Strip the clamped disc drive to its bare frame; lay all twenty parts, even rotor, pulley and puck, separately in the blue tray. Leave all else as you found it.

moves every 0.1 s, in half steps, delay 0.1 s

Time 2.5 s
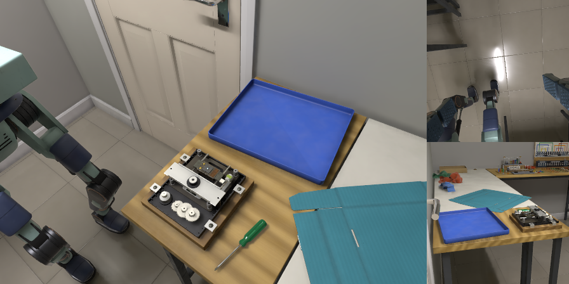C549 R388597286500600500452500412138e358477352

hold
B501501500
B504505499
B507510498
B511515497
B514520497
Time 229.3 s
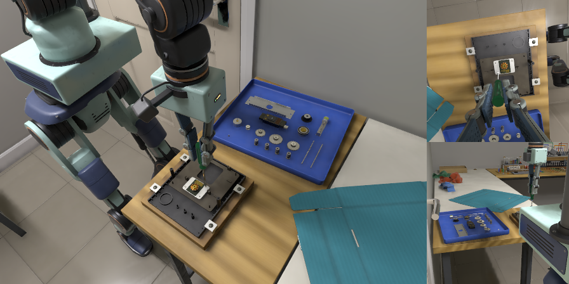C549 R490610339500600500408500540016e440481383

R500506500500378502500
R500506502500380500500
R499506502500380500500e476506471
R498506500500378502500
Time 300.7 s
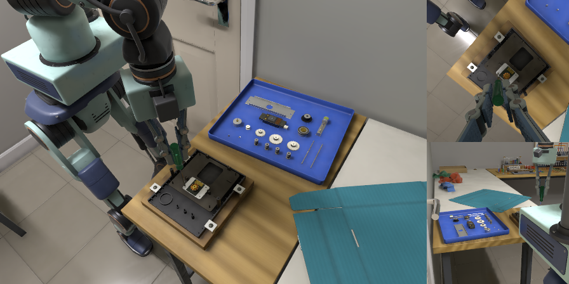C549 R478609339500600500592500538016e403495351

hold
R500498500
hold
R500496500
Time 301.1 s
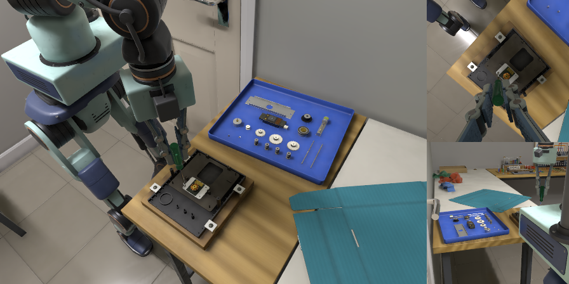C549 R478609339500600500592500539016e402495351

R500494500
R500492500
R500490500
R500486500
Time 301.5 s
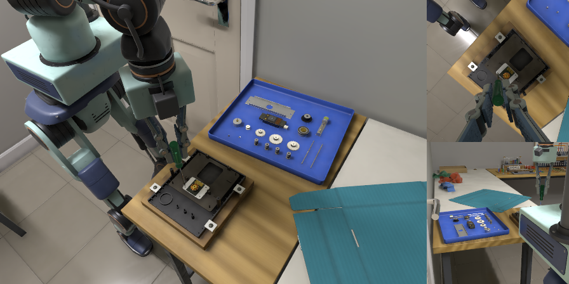C549 R478608340500600500592500539016e402494352

R500484500
hold
hold
R500500500
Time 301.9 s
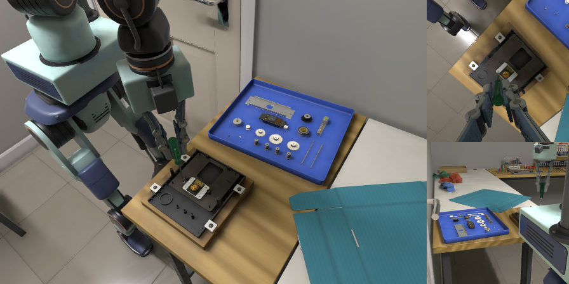C549 R478605340500600500592500539016e401493353

hold
R500498500
R505490505502504500500
R513484511502514500500
R528486522506542499500e518492506
R541494535511572495500
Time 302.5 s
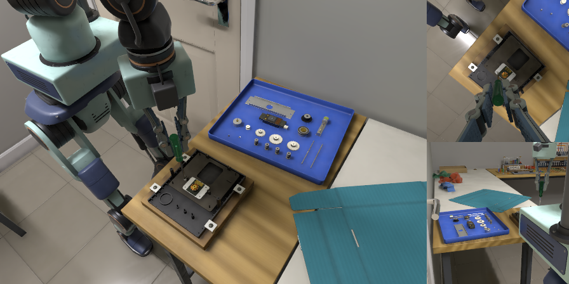C549 R479603341500600501594499534016e402492354

R545500541516588496500
R545502541518594498500
R545504541520598499500
R544506539521596503500
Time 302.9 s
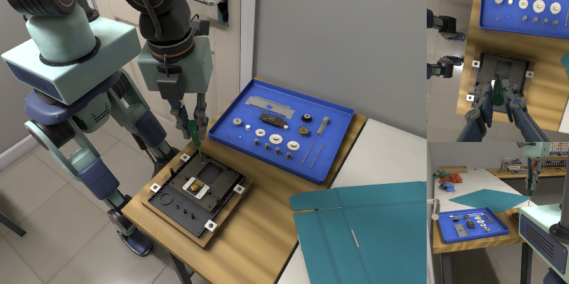C549 R488603349505599509596497473016e409490356

R544508539522594505500
R544510539523594509500e532500505
R542514537525594510500e533504500
R542520537528594512500
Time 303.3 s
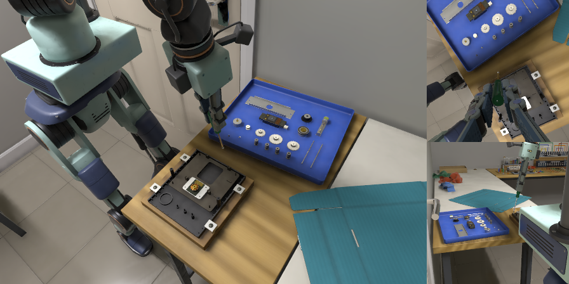C549 R498604358511597519555510417016e417489359

R539526536528594514500
R537532532529592518500
R529540526529584518500
R523546519527574516500
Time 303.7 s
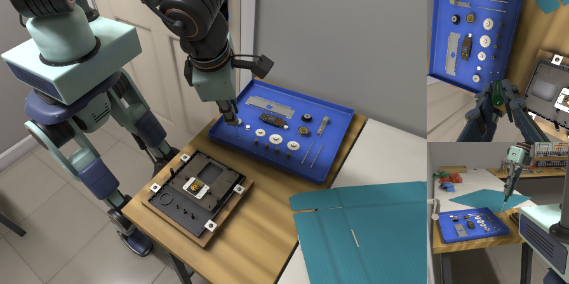C549 R507610365517594529488532406016e426490359

R513546509517546510500
R503538503507520504500
R500526500
R498514500
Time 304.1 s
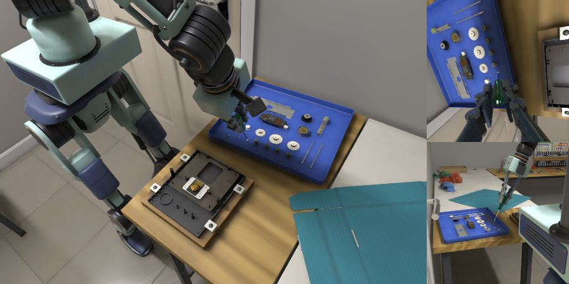C549 R510620368521591535452541423016e432495355

R500506498
R497502497
R496502493
R493500489
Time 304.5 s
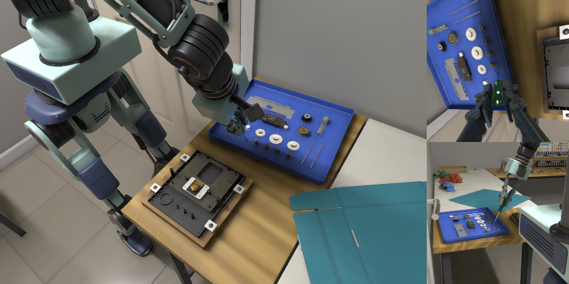C549 R510621368522591535452542423016e432496354

R494494485
R495488481
R497478478
R497474478
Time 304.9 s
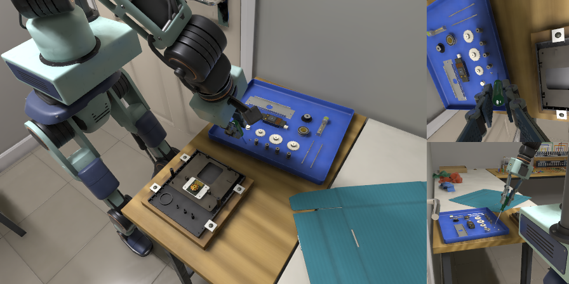C549 R509620365521591535452541423016e430496354

R499482486
hold
hold
hold
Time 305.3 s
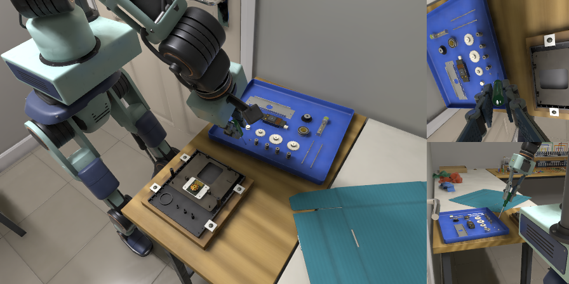C549 R508616362521591535452541422016e429495355

R500486498500502502500
R498470492499506504500
R497456472496524515500
R496456450492544529500e521472544
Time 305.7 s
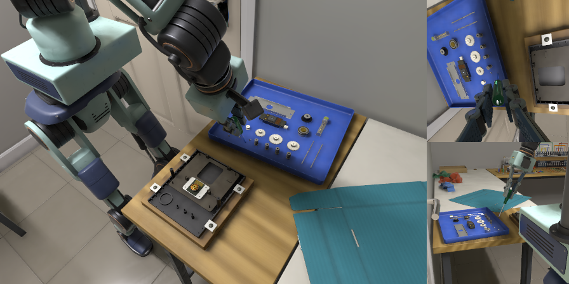C549 R508612360520592533447539424016e428493356

R498466433488558536500e535480543
R496482425484564537500
R497492420479568534500
R495496421476570530500
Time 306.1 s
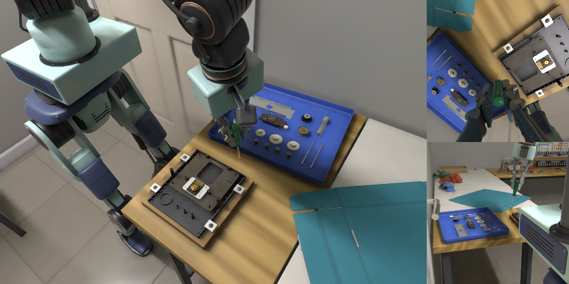C549 R507606346507598518413515453016e435489365

R495502421474570527500
R495506421471570524500
R495510419468572522500
R495514421465570519500
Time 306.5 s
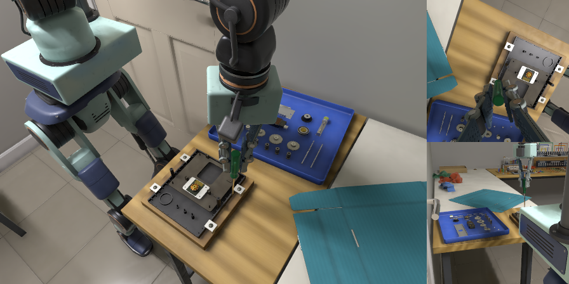C549 R506606328491600499400491504016e447491370

R496522423463568515500
R495530429462566511500e560542508
R495542437458564506500e560548508
R496552448460556504500
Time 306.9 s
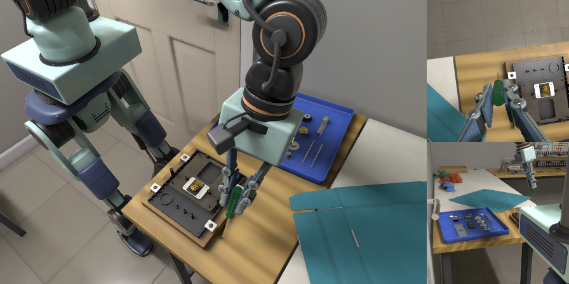C549 R505611312476595481417490555016e460499372

R498552467472538503500
R501546485486518501500
R506538501494506499500
R513530513
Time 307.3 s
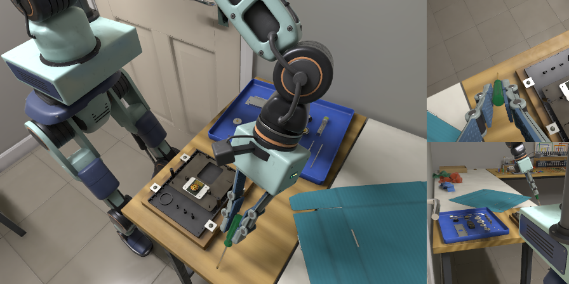C549 R505621306468590471433500574016e470509373

R519528520
R524530521
R524532521
R522534522
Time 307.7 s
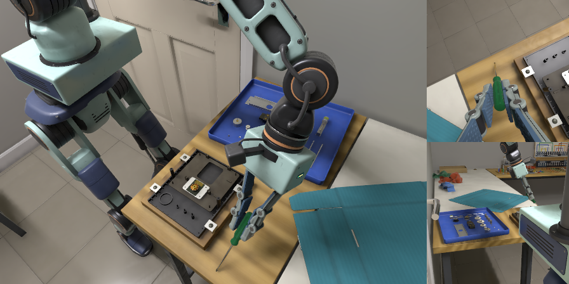C549 R510628310468590471433500574016e474513374

R519538518
R518542516
R513542513
R511540510
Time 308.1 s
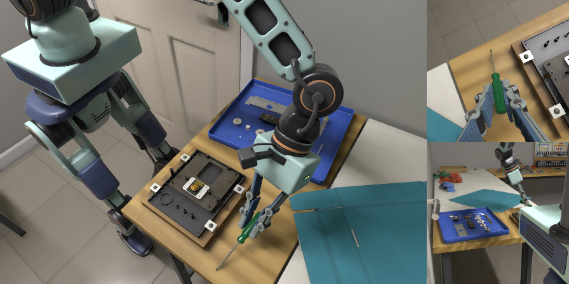C549 R514636314468590470433500574017e478519376

R508534506
R505528503
R502520501
R500514500
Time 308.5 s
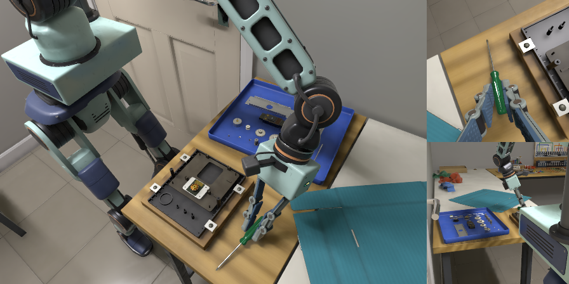C549 R515642316468590471433500574016e481524376

R500510500
hold
hold
hold
R500500500502500500516
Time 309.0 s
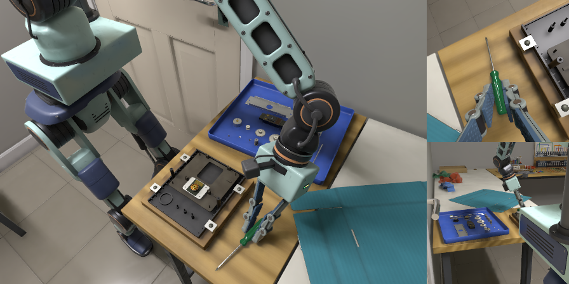C549 R515644316468590471433501574016e481525376

hold
hold
hold
hold
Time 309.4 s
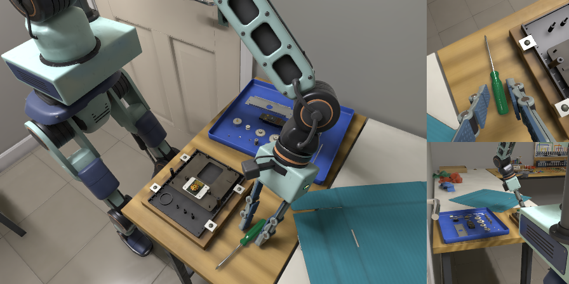C549 R515644316468590471433500574032e481525375

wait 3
R500486500
R498470500500498500500
R493448506508482500500
R484436512519464504500
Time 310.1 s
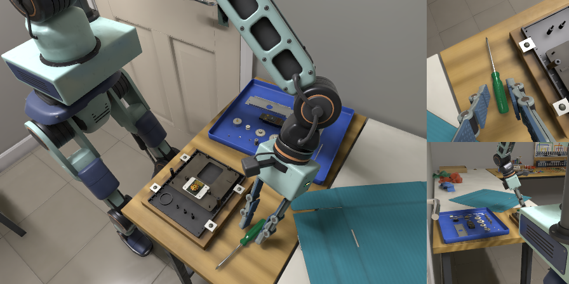C549 R515641316469591471432500574032e480523376

R472442519526446506500e439426478
R461458528530432505500e430428474
R454472532532428503500
R451482536532426503500
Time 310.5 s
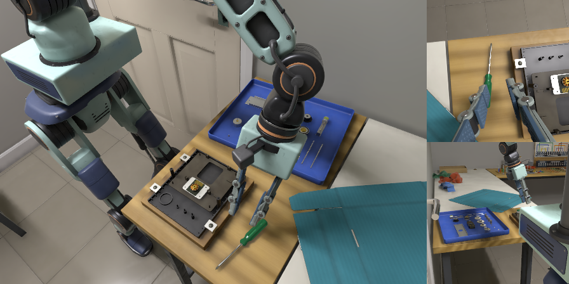C549 R509629320476594477410487542032e468507372

R447488537529424501500
R447494537526422498500
R445496538526422496500
R448500539523422494500
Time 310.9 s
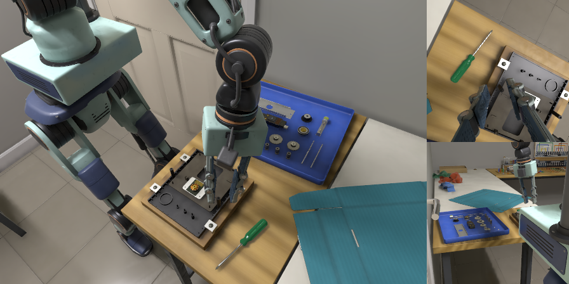C549 R498626328487598486403485484032e452496368

R449508537519422493500
R451518535517424492500e430490465
R463530527513444493500
R478540518509466496500
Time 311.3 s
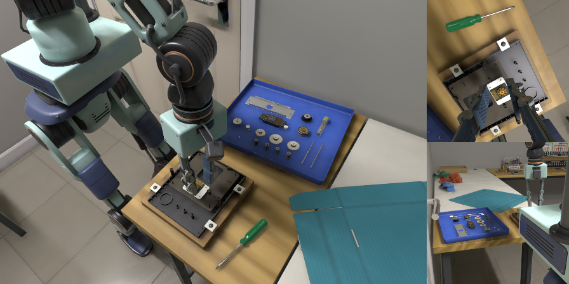C549 R487628336497600496428495431032e437491363

R490536509504484499500
R496526501502496500500
R500512500
hold
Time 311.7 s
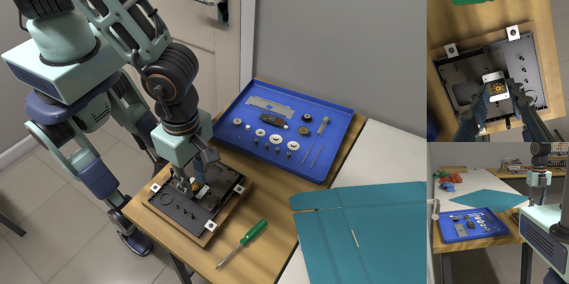C549 R484635338500600500440500420032e435494358

hold
R500498498
R500496498
hold
hold
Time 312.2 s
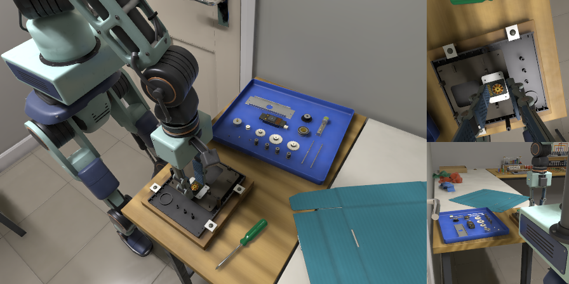C549 R484635338500600500440500420032e435494358

hold
R500500500500500500468
hold
hold
hold
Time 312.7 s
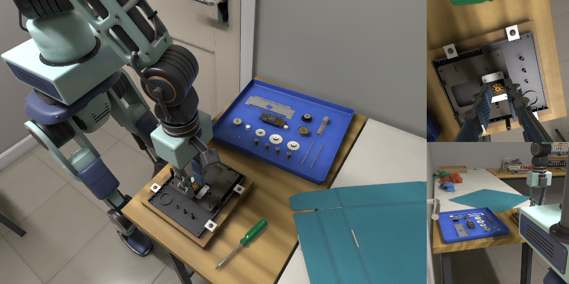C549 R484635338500600500440500420019e435494358

hold
hold
hold
hold
R500490500
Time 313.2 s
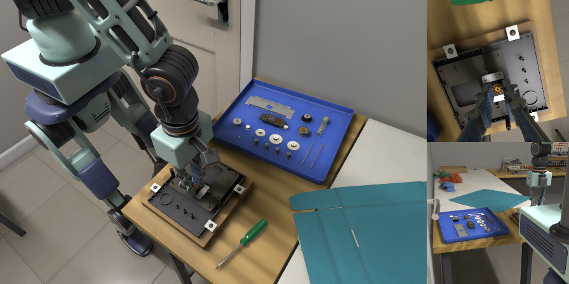C549 R484635338500600500440500420018e435494358

R502478501
R511470518
R522472540
R537482567500498500500
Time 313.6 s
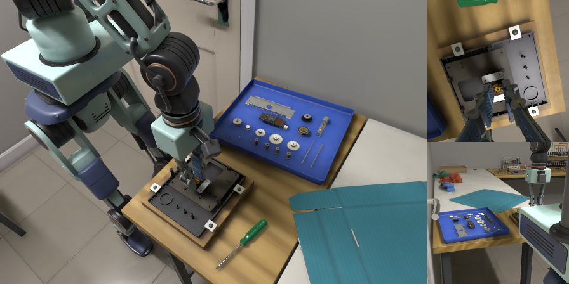C549 R485630341500600500439500420018e434492360

R546494588500496500500
R550500595500496500500
R552500596500496500500
R552500595502496500500e540502531
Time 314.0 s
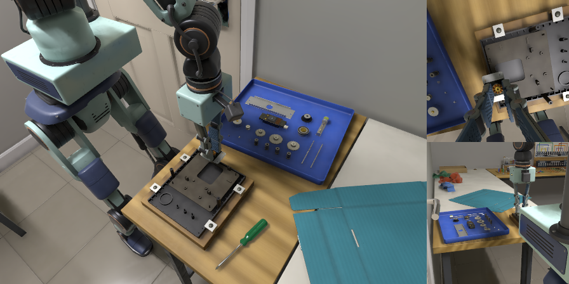C549 R495629359500600499441499419018e441489369

R550502595502496500500e538506528
R552504596502496500500
R552506596502496500500
R552512595500496500500
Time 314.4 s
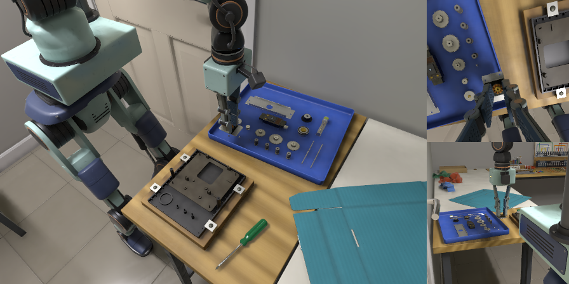C549 R506629380500600500444500417018e450490376

R549520593500496500500
R545532584502496500500
R538542571501496498500
R523546544
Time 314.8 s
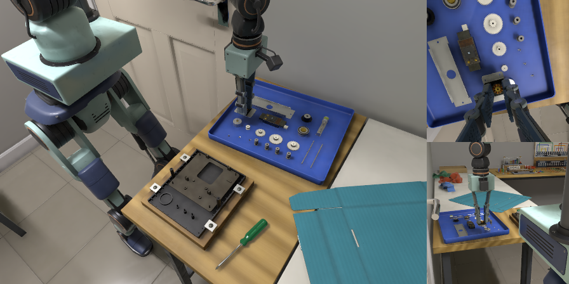C549 R516635400499600500446500416018e463494385

R511542522
R503530505
R500520502e511514493
R500510500
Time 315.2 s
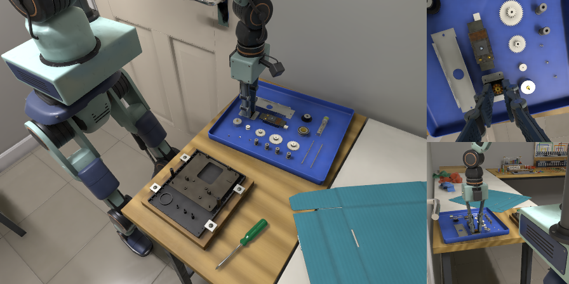C549 R519643404500600500447500415018e470500389

hold
hold
R500504500500500500510
R500504500500500500508
hold
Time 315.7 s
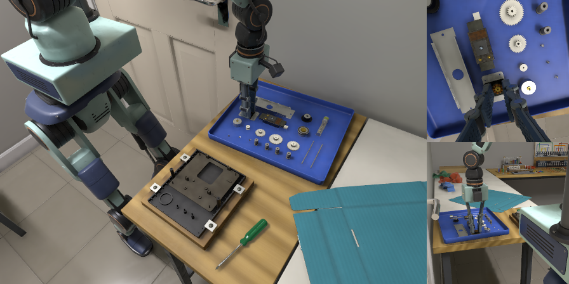C549 R519643404500600500447500415019e471501388

hold
hold
hold
R500484498
R500466498
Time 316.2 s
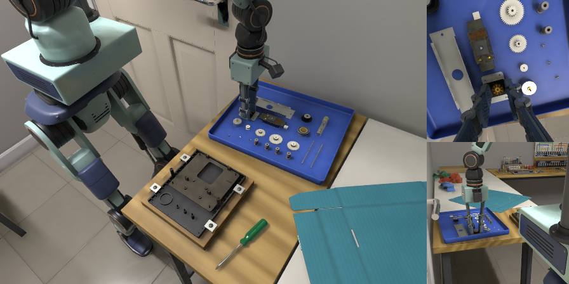C549 R519644404500600500447500415026e471501388

R496440493
R490420484
R478416460
R467428440
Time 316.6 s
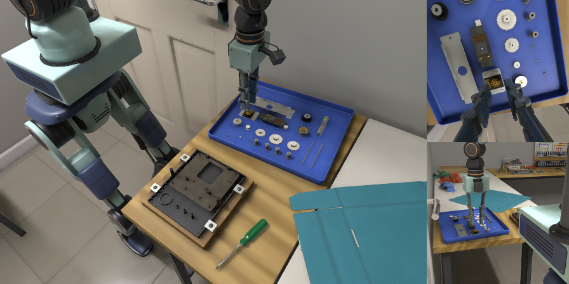C549 R518631402501600500447500415026e463493387

R459446424
R452460413
R449474407
R451484409
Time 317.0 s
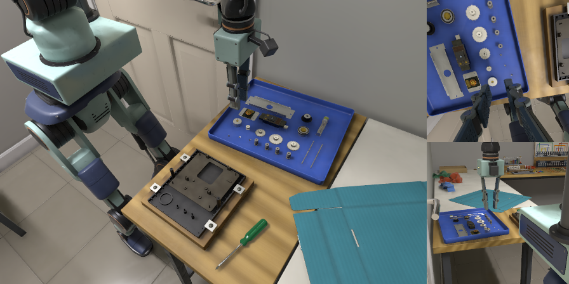C549 R509619387501600500447500415026e448485383

R456490420e460494473
R464496435e470498476
R474498453e482500484
R487500472
